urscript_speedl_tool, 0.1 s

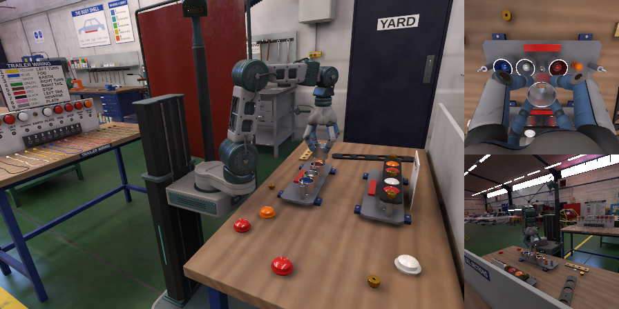R 319 355 982, 0 100 0, 96 0 27, 50, tips 0 -34 156, 34 0 157, 0 35 157, -34 0 157. Base. Camera 524, -2 35 94, 100 7 0

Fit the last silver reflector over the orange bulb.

speedl(in_tool([0.191, 0.125, -0.037, 0.00, 0.00, 0.00]), a=5)
rq_move(200)
set_thumb([0.000, 0.000, 0.000])
set_index([0.000, 0.000, 0.000])
set_middle([0.000, 0.000, 0.000])
set_ring([0.000, 0.000, 0.000])
set_base([0.000, 0.000, 0.00])
